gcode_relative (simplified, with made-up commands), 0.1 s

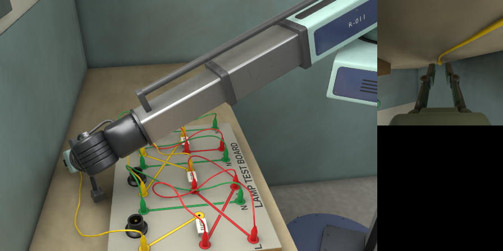R 691 477 -5, 72 -38 -58, 47 88 0, 23. Base. Camera 119 967 528, 38 -76 -53, -90 -44 -2

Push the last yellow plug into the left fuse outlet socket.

G91 G1 X0.4 Y-0.3 Z-1.5
